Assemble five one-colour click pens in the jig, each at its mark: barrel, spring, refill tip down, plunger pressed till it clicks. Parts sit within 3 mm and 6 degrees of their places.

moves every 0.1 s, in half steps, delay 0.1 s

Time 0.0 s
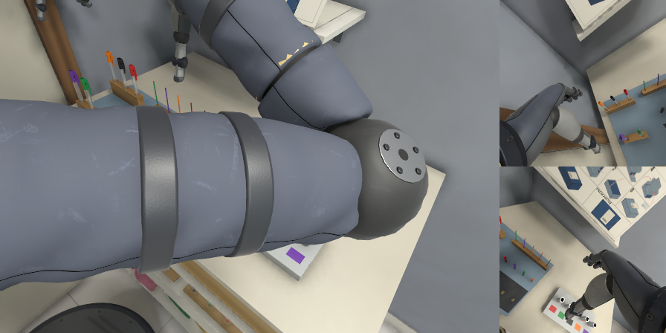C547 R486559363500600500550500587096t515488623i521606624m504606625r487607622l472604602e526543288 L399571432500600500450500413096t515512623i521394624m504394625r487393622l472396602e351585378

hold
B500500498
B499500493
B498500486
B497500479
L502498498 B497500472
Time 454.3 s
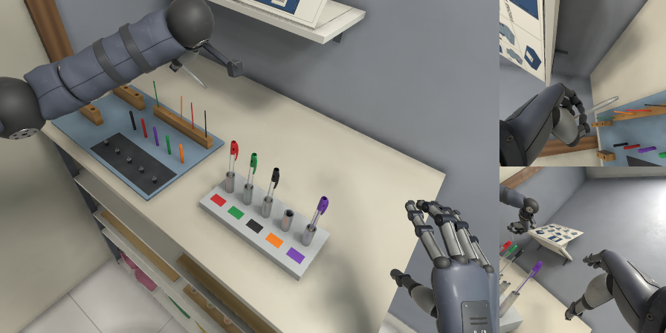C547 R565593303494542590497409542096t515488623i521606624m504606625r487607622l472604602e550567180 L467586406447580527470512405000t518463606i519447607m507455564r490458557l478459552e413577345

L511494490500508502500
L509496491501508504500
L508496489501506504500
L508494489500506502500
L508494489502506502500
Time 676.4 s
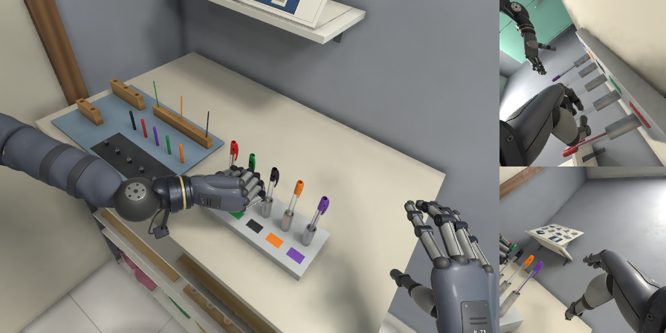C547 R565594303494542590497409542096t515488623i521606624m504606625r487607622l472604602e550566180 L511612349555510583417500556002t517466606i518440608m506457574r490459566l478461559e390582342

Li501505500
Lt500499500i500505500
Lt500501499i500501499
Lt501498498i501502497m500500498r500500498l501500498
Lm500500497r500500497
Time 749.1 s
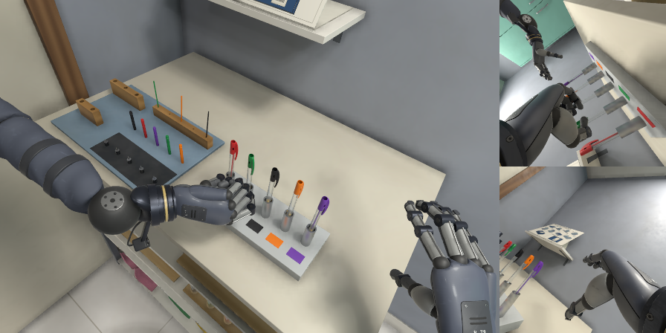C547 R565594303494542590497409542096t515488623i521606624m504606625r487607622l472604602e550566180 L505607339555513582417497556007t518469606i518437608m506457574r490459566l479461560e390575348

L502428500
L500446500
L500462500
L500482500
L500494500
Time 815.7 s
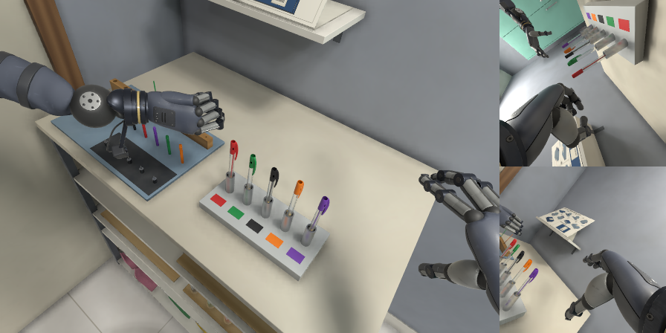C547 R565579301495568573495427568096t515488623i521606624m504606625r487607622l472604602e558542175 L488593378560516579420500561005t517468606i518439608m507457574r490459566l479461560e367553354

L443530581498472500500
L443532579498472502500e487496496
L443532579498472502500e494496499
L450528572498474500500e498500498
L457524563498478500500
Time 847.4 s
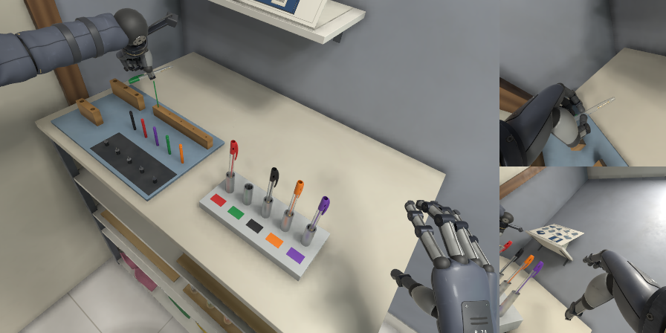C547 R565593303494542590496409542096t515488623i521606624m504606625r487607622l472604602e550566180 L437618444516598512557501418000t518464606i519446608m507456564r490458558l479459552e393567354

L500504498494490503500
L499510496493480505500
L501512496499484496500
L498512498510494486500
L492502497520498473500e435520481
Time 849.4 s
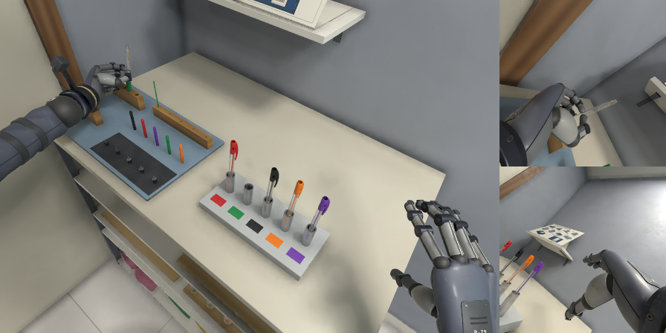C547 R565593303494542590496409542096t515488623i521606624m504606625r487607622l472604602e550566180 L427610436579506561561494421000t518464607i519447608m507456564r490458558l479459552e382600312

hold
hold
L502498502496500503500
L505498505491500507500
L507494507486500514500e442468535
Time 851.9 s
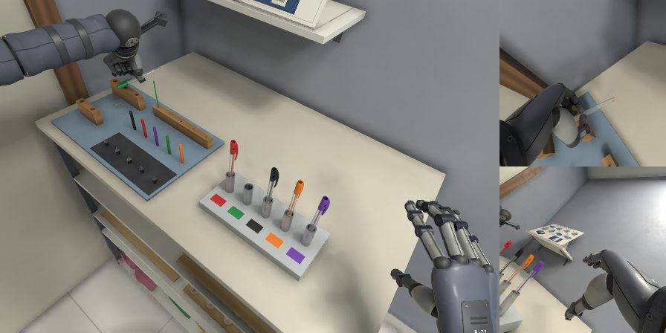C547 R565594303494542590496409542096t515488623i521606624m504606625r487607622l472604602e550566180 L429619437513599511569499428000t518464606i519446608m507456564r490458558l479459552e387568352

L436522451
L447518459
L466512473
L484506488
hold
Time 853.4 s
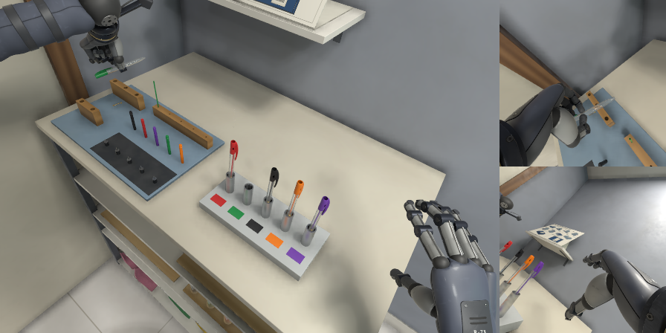C547 R565593303494542590496409542096t515488623i521606624m504606625r487607622l472604602e550566180 L426602425510599508568499427000t518464606i519446608m507456564r490458558l479459552e375565351

L599444485498506502500e574484523
L594446482500506502500e576484519
L588450477500508502500e569484514
L575458475499512506500
L555470476500522512500
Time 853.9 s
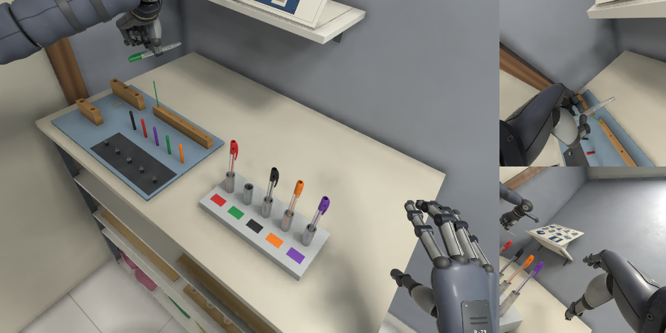C547 R565593303494542590496409542096t515488623i521606624m504606625r487607622l472604602e550566180 L451588420508599507563500423000t518464606i519446608m507456564r490458558l479459552e394561357

L537482478502530516500
L525488478503532518500
L521488479501532518500
L523488476501534518500t501496499
L524488474501534518500
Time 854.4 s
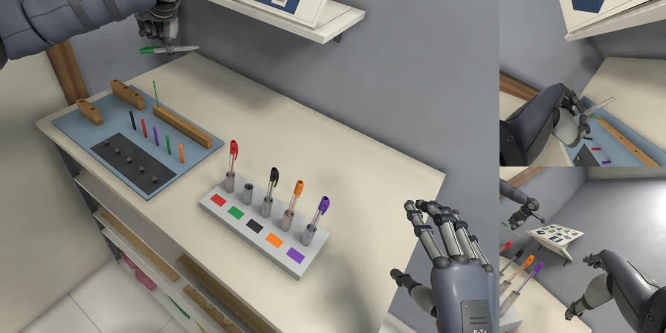C547 R565593303494542590496409542096t515488623i521606624m504606625r487607622l472604602e550566180 L460583414493599508536510407000t518464606i519446608m507456564r490458558l479459552e400558358

L522490472503534518500
L522490472503534518500
L522490472501532518500
L523488474501532518500
L524490472501534518500
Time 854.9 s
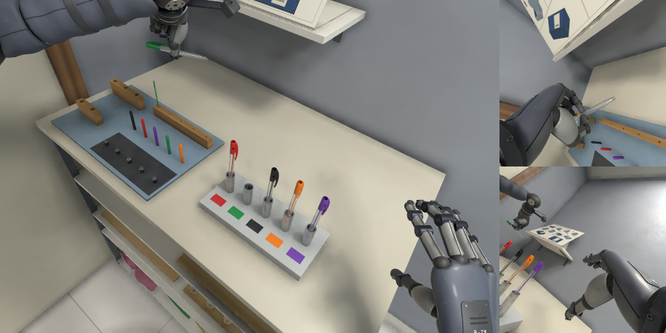C547 R565593303494542590496409542096t515488623i521606624m504606625r487607622l472604602e550566180 L465580407480597513507515401000t518464606i519446608m507456564r490458558l479459552e400557359

L522490472501534518500e499486506
L522488472503534518500e499486506
L520488473503532518500e501486506
L522492472501532518500
L522492472501534518500
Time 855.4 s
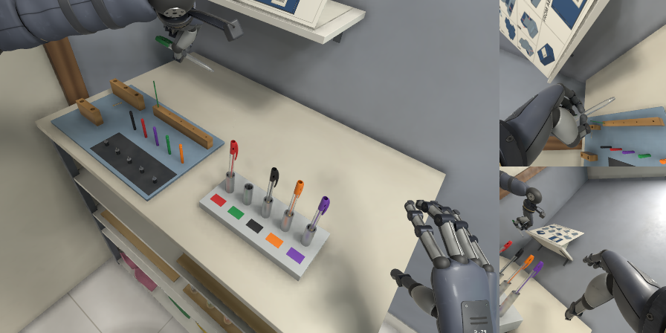C547 R565593303494542590496409542096t515488623i521606624m504606625r487607622l472604602e550566180 L471577400468592524471515406000t518464606i519446608m507456564r490458558l479459552e400553360

L522492470501534518500
L520490471503532518500
L522492470503532518500
L522494470501534518500
L522494470501534518500
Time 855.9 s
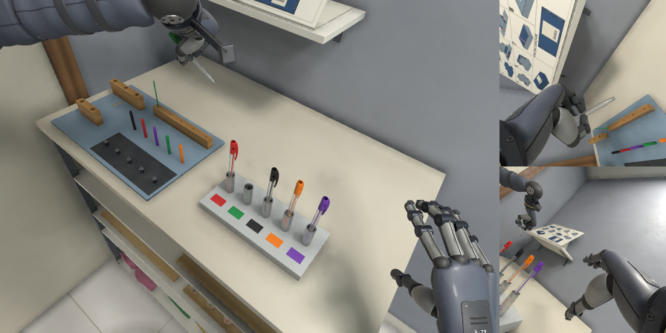C547 R565593303494542590496409542096t515488623i521606624m504606625r487607622l472604602e550566180 L476575393463586536444510418000t518464606i519446608m507456564r490458558l479459552e401551361

L522494470501532518500
L522494470503532518500
L522496470506532515500
L522496469511532508500
L521496467517530504500
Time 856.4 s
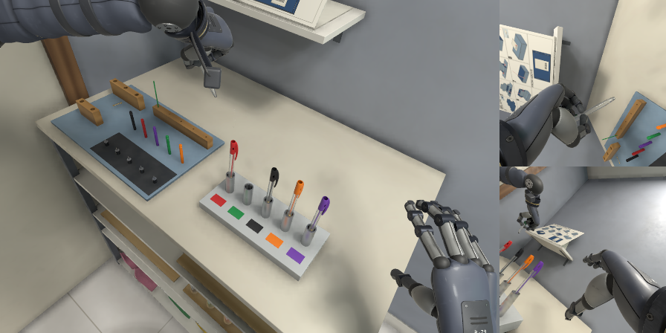C547 R565593303494542590496409542096t515488623i521606624m504606625r487607622l472604602e550566180 L483573385463578550421502439000t518464606i519446608m507456564r490458558l479459552e403549361

L519498465520528501500e492498501
L519500465520528501500e492498501
L519500467520528501500e494502499
L521502467520528501500e492504499
L521502467520530499500
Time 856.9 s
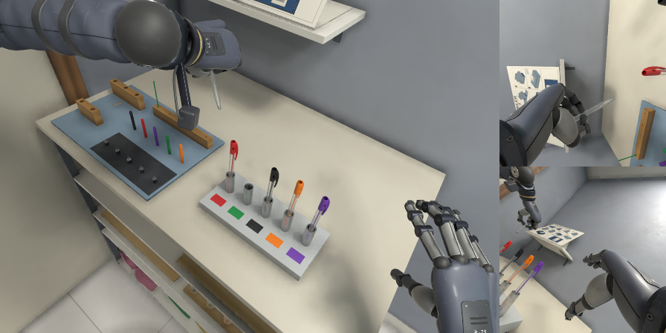C547 R565593303494542590496409542096t515488623i521606624m504606625r487607622l472604602e550566180 L489573376480565574407510466000t518464606i519446608m507456564r490458558l479459552e401550361

L519502467520530499500
L519504467520528501500
L519504467520528501500t500497499i501505497
L521504467520528501500
L520504469520528501500
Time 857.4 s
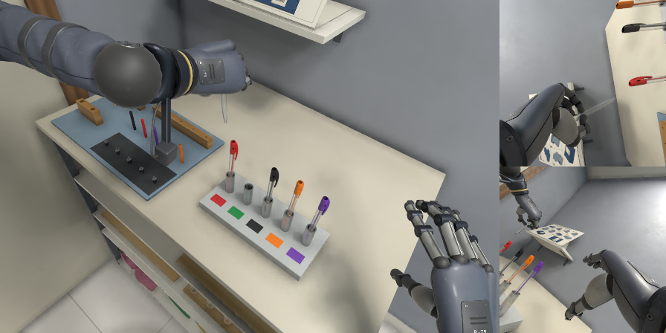C547 R565593303494542590496409542096t515488623i521606624m504606625r487607622l472604602e550566180 L495573369500551586401514491000t518464606i519447608m507456564r490458558l479459552e400551361

L520506469520528501500
L520506469518528501500
L520504469518528501500e492496503
Re504494501 L520504471520528501500e492494503
L520504471520528499500e492496501
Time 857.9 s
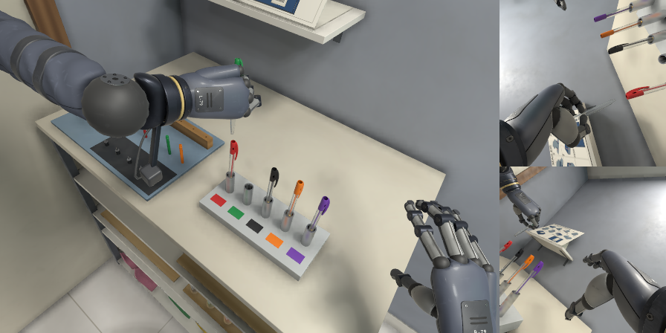C547 R565594303494542590496409542096t515488623i521606624m504606625r487607622l472604602e550566180 L501573360522534591403511519000t518465607i519447608m507456564r490458558l479459552e398552361

L518504471520528499500
L518506473520528501500
L517506475518528501500
L515508480518528501500
L512514482518526501500
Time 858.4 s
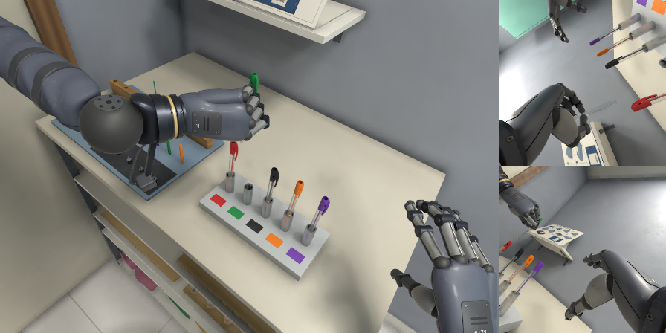C547 R565593303494542590496409542096t515488623i521606624m504606625r487607622l472604602e551566181 L507574353546518587411505545000t518465607i519447608m507456564r490458558l479459552e396551361

L512542482514518496500
L513572480509510493500e507552481
L510588484507504491500e510562474
L505586493505502491500e506558473
L499570496503500493500
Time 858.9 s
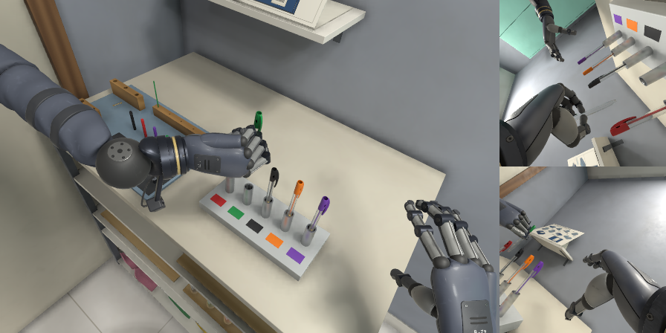C547 R565593303494542590496409542096t515488623i521606624m504606625r487607622l472604602e551566180 L511589348556506583417504556000t518465607i519447608m507456564r490458558l479459552e395560357

L500546498
L500522500
hold
hold
hold
L498502500496500499500
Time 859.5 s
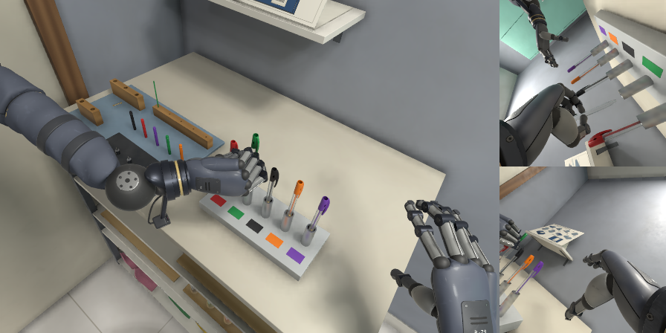C547 R565593303494542590496409542096t515488623i521606624m504606625r487607622l472604602e551566180 L511598348556504583417505556000t518465607i519447608m507456564r490458558l479459552e396567354

L500506502492500497500
L500516502490500497500
L500526500490500497500
L500536500492500499500
L502540500
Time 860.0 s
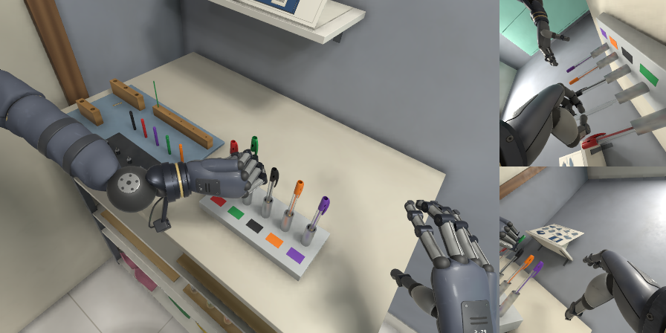C547 R565593303494542590496409542096t515488623i521606624m504606625r487607622l472604602e551566180 L511601348556509582417510555000t518465607i519447608m507456564r490458558l479459552e395569353

L500536500e507512491
L498528500500500498500e507508493
L498520500
L498516498500500498500i501503498
Lt500499499i500501499
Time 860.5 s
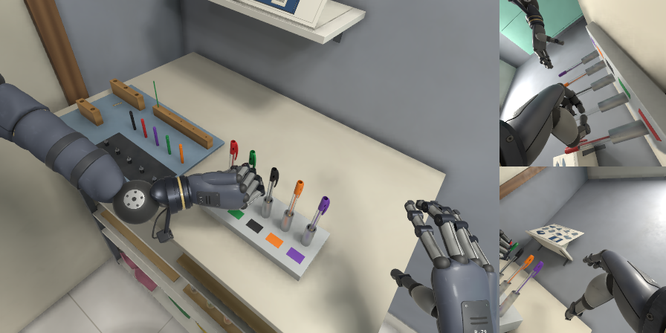C547 R565593303494542590496409542096t515488623i521606624m504606625r487607622l472604602e551566181 L511610348556510582417512555000t518465607i519447608m507456564r490458558l479459552e397572350

L500502500t500501500i500499500
L500500500t500502500i499498500
Lt500504501i499497500
Lt500505501i499496500
Lt500503500i499493500m500501504r500500502l500502502
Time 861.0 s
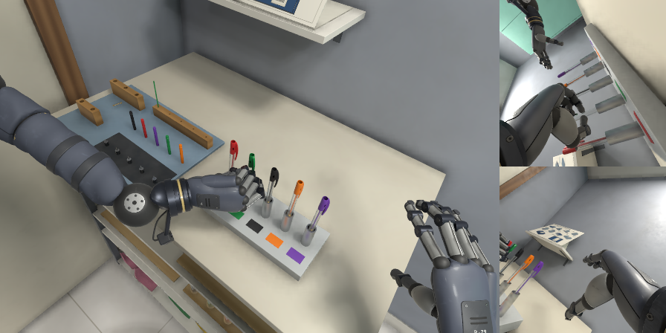C547 R565593303494542590496409542096t515488623i521606624m504606625r487607622l472604602e551566181 L511611348556509582417513555002t518467607i519445608m507456564r490458558l479459552e397573350

Lt500500499m500500506l501502503
Lm499500506r500501506l500501505
Lm499500506
Lt500499500r500501504l500500503
Lm500500502r500500502
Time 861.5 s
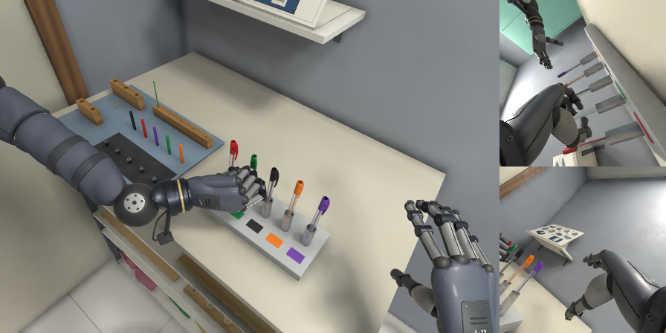C547 R565593303494542590496409542096t515488623i521606624m504606625r487607622l472604602e551566181 L511611348556509582417513555007t518469606i518437608m506456571r490459563l478461557e397573350

Lm500500501r500500502l501500502
hold
hold
L493500491
L485498478
L474494463
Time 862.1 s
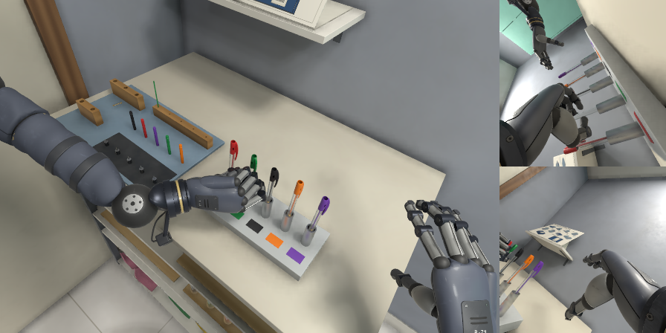C547 R565593303494542590496409542096t515488623i521606624m504606625r487607622l472604602e551566181 L510611347556509582417512555007t518469607i518437608m506457574r490459566l479461560e396573350

L469484456
L480452471e483488509
L492422489e491470522
L500416500e493464523
L500428502e495470519
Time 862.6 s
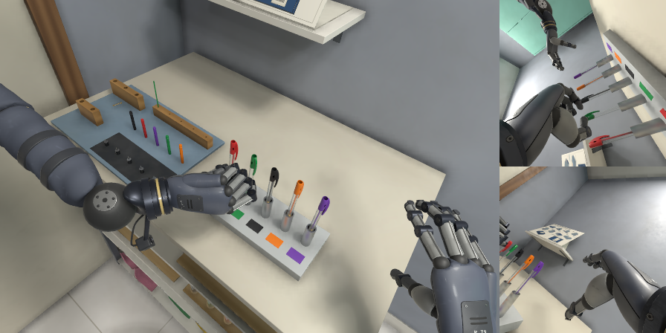C547 R565593303494542590496409542096t515488623i521606624m504606625r487607622l472604602e551566180 L505599340556509582417512555007t518469607i518437608m506457574r490459566l479461560e392571351

L500446500e498478512
L500464500e499486508
L500480500e501492504
hold
hold
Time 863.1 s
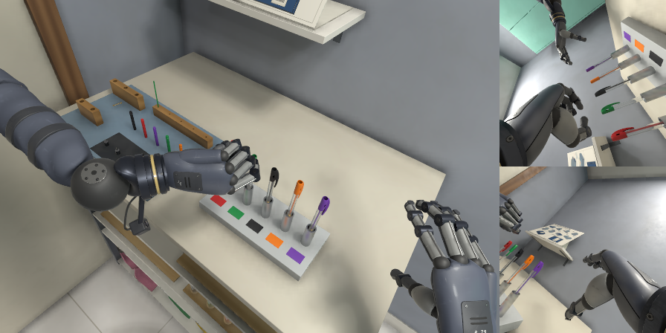C547 R565593303494542590496409542096t515488623i521606624m504606625r487607622l472604602e551566181 L505588340556509582417512555007t518469607i518437608m506457574r490459566l479461560e391565354

hold
L495502505497498496500
L487504510495492493500
L479508519490486489500
L472510528488482486500
L467512535486478484500
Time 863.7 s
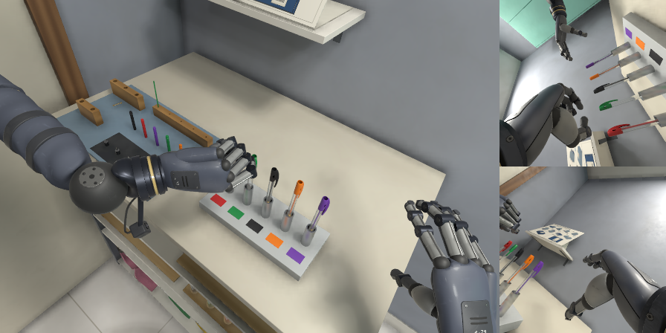C547 R565593303494542590496409542096t515488623i521606624m504606625r487607622l472604602e551566181 L502590343551511585415520548007t518469607i518437608m506457574r490459566l479461560e388568352

L463514538483476482500e482518485
L461514538481474481500e484516486
L461514540481474479500e484516486
L461514540481474481500e486516484
L461514540483472480500e486514486
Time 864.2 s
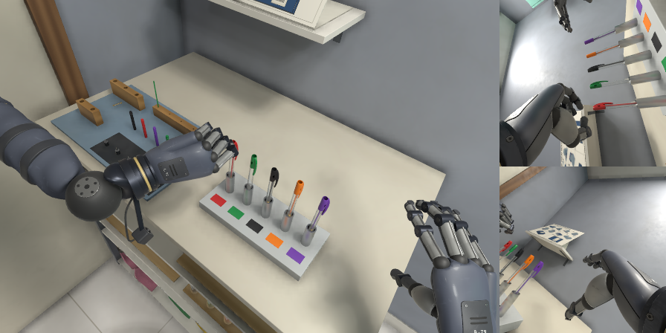C547 R565593303494542590496409542096t515488623i521606624m504606625r487607622l472604602e551566180 L491594354533518593412542523007t518469607i518437608m506457574r490459566l479461560e383573348

L461512540483472480500
L463512540481474481500
L461512540481474481500
L461514540483474480500
L461514540483474480500
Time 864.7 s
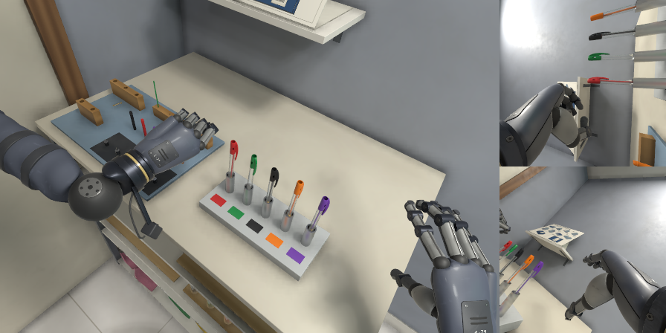C547 R565593303494542590496409542096t515488623i521606624m504606625r487607622l472604602e551566181 L481597364516529594418557496007t518469607i518437608m506457574r490459566l479461560e380575345

L461512540481474481500
L461512540481474481500e493502497
L462512542483474480500
L462512542483474480500
L460512542481474481500
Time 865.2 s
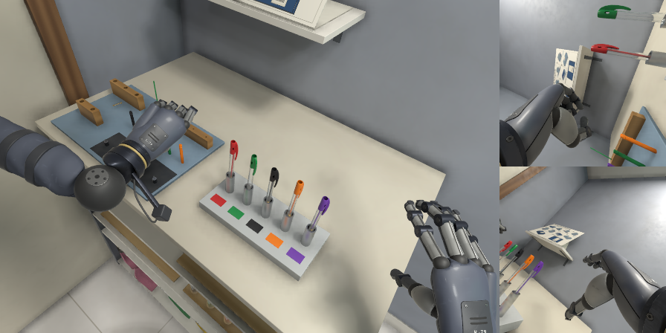C547 R565593303494542590496409542096t515488623i521606624m504606625r487607622l472604602e551566181 L470601375501544590434568468007t518469607i518437608m506457574r490459566l479461560e377577343

L458512543481474481500
L460512542481474481500
L459512540481474481500e494496501
L462512542481474483500
L460510544483474482500
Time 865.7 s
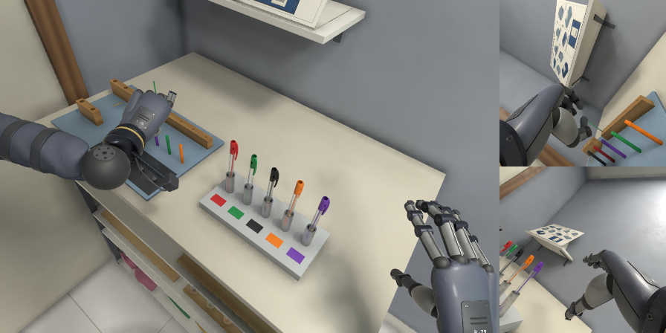C547 R565593303494542590496409542096t515488623i521606624m504606625r487607622l472604602e551566180 L459605386490560579458570442007t518469607i518437608m506457574r490459566l479461560e374577342

L460512542483474480500
L458512543481474481500
L458512543481474481500
L460512542481474481500
L460512542481474481500e495490505
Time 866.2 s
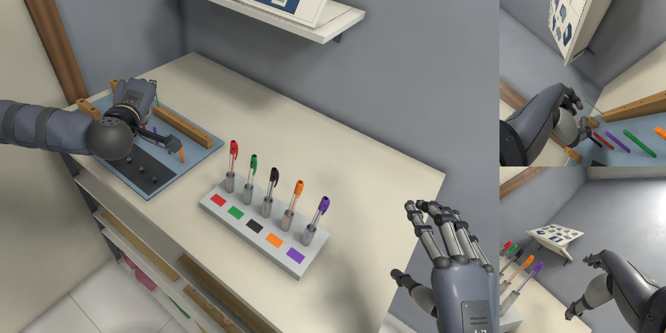C547 R565593303494542590496409542096t515488623i521606624m504606625r487607622l472604602e551566180 L448609397484575565486563424007t518469607i518437608m506457574r490459566l479461560e371576342

L458512545483474480500e493488507
L458512545483474480500
L458512543481474481500
L458512543481474481500
L458512543481474481500
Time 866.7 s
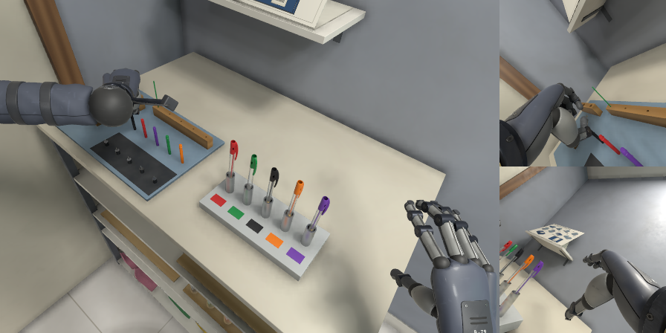C547 R565593303494542590496409542096t515488623i521606624m504606625r487607622l472604602e551566180 L437613408486587547517549414007t518469607i518437608m506457574r490459566l479461560e370574343

L459512540481474481500
L466510533483474480500
L472510530483474480500
L461516540483476482500e505490509
L447524552483476482500
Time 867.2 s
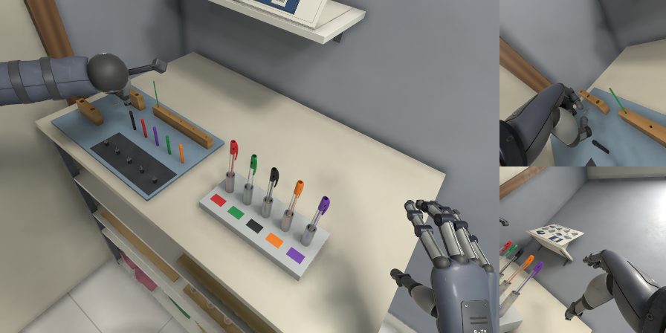C547 R565593303494542590496409542096t515488623i521606624m504606625r487607622l472604602e551566180 L427617417494596528545528415007t518469607i518437608m506457574r490459566l479461560e370573343

L445526553481476481500
L454528545481476481500
L465530536486478484500
L472536526490484489500
L480534517493490493500
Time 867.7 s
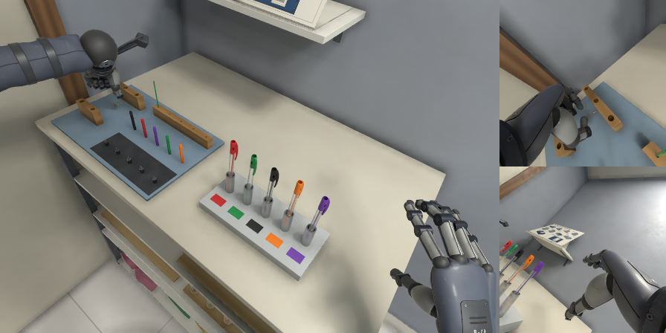C547 R565593303494542590496409542096t515488623i521606624m504606625r487607622l472604602e551566181 L415624429506599512565505424006t518469607i518437608m506457574r490459566l479461560e373572346

L487530510495494497500
L495518505
hold
L500500500
hold
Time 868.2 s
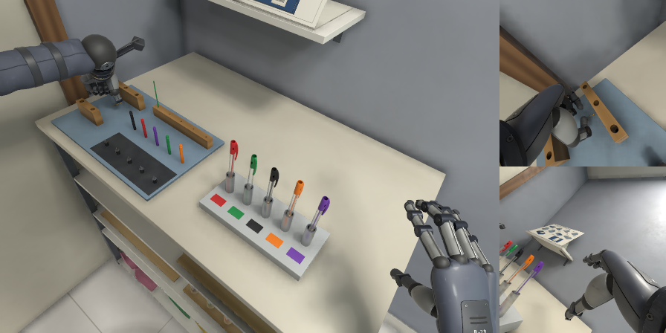C547 R565593303494542590496409542096t515488623i521606624m504606625r487607622l472604602e551566181 L413631432509599509569500428006t518469607i518437608m506457574r490459566l479461560e376573346

L500502500
L500508500
L498518498
L498524498
L498528498
L500524500
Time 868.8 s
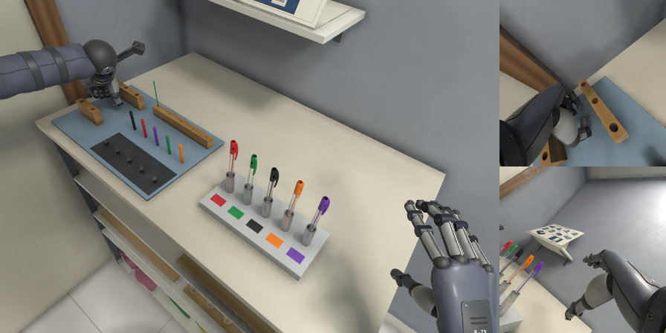C547 R565593303494542590496409542096t515488623i521606624m504606625r487607622l472604602e551566181 L412635432509599509569500428006t518469607i518437608m506457574r490459566l479461560e377574345

L498518500
L500510500
hold
hold
Lt500497500i501504500
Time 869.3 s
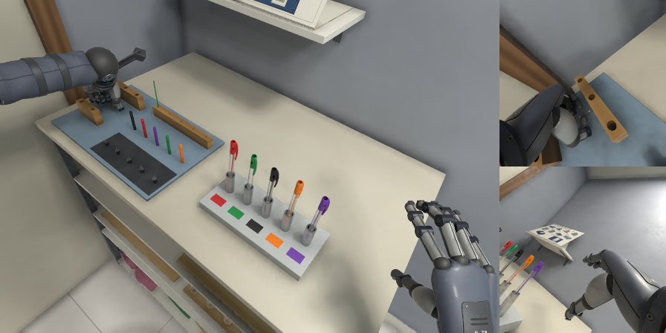C547 R565593303494542590496409542096t515488623i521606624m504606625r487607622l472604602e551566181 L412637432509599509569500428006t518468606i518437608m506457574r490459566l479461560e378575345

Lt500496500i501505500
hold
Lt500497500i500505500
Li500505500
hold
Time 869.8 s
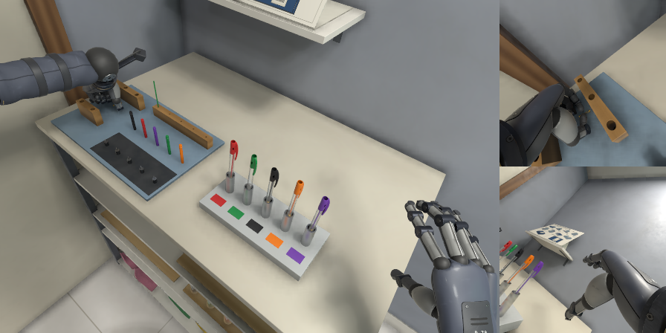C547 R565593303494542590496409542096t515488623i521606624m504606625r487607622l472604602e551566181 L412637432509599509569500428000t518464606i519444607m506457574r490459566l479461560e378575345

Lt500498500i501504500
Lt500498501
Lt500500501i500501501
Lt500500499i500501499m500500499r500500499l500500499
Lm500500497r500500497l500500497
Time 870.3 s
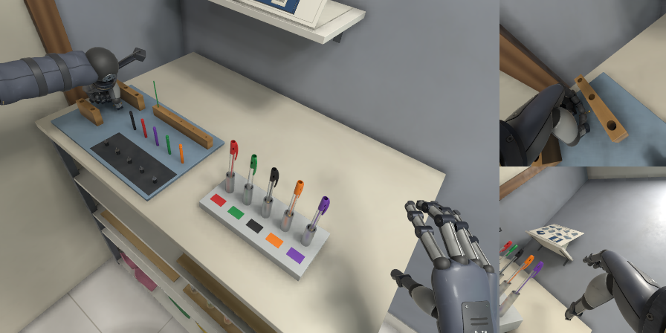C547 R565593303494542590496409542096t515488623i521606624m504606625r487607622l472604602e551566181 L412637432509599509569500428000t518463606i519447608m506457574r490459566l479461560e378575345

Lt500499499i500502499
Lm500500497r500500497l501500497
Lm500500497r500499497l500499498
hold
L500502498
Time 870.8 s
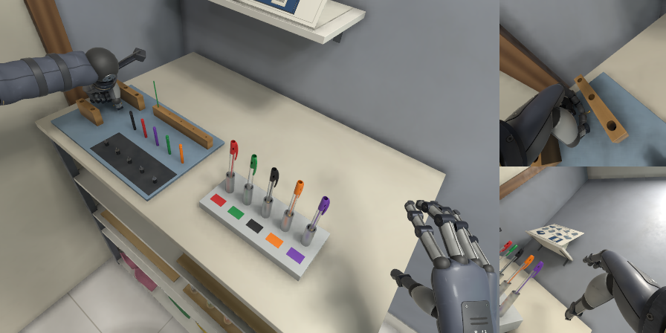C547 R565593303494542590496409542096t515488623i521606624m504606625r487607622l472604602e551566181 L412638432509599509569500428000t518463605i519447607m506457569r490459561l478460556e378575345

L500498498
L500492500
L500484500
L500480500
L500480500
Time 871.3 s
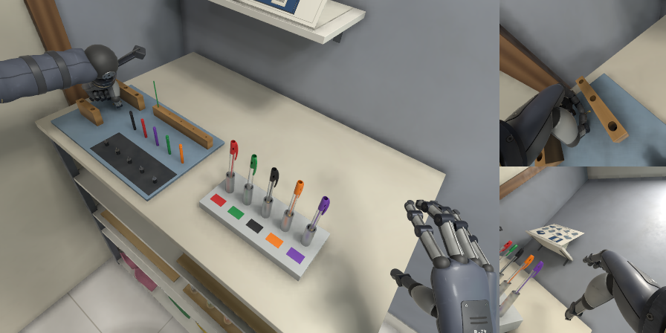C547 R565593303494542590496409542096t515488623i521606624m504606625r487607622l472604602e551566181 L412635432509599509569500428000t518463605i519448607m506457568r490458561l478460555e377575345

L500482500
L500480500
L500482500
L498488500
L500496500
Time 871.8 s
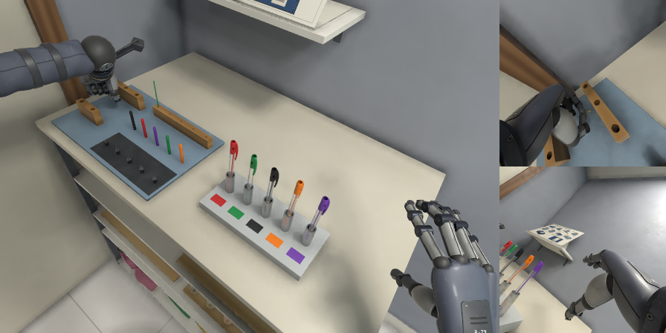C547 R565593303494542590496409542096t515488623i521606624m504606625r487607622l472604602e551566181 L412630432509599509569500428000t518463605i519448607m506457568r490458561l478460555e375573346

hold
hold
hold
L500484500e493490505
L500466500e487484508
L498438500
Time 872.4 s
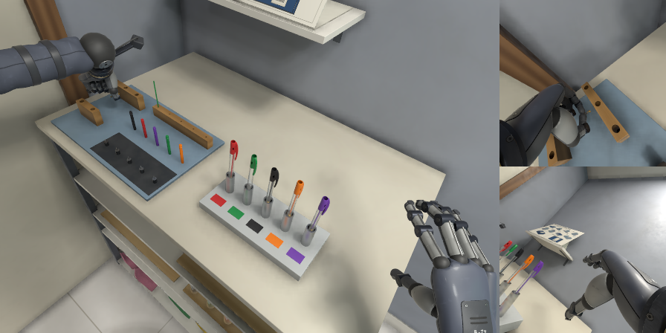C547 R565593303494542590496409542096t515488623i521606624m504606625r487607622l472604602e551566181 L412628432509599509569500428000t518463605i519448607m506457568r490458561l478460555e375572346

L500418500
L500398500
L500390500
L500386500
L502390500e493460519
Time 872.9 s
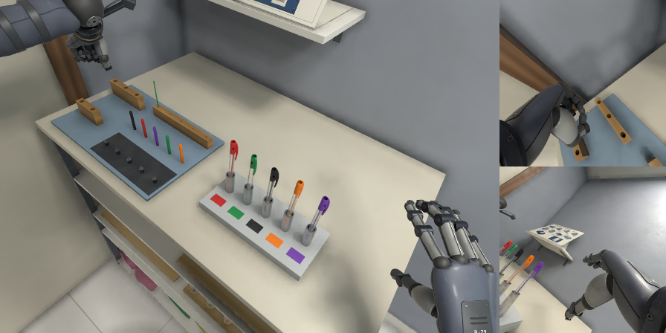C547 R565593303494542590496409542096t515488623i521606624m504606625r487607622l472604602e551566180 L412604432509599509569500428000t518463605i519448607m506457568r490458561l478460555e371566349

L505404495500508500500
L512424488500516500500
L518454483500526500500
L522478483500534500500
L523492480500538500500
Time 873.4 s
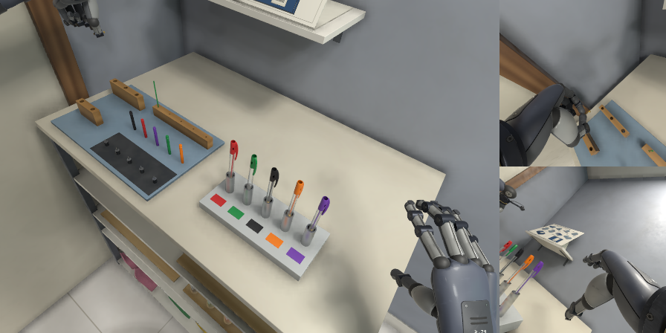C547 R565593303494542590496409542096t515488623i521606624m504606625r487607622l472604602e551566180 L415584429510599508558501419000t518463605i519448607m506457568r490458561l478460555e368558352

L527498478500538498500
L527500478500538500500
L527500478500538500500
L527498478500538500500
L529500476498540500500
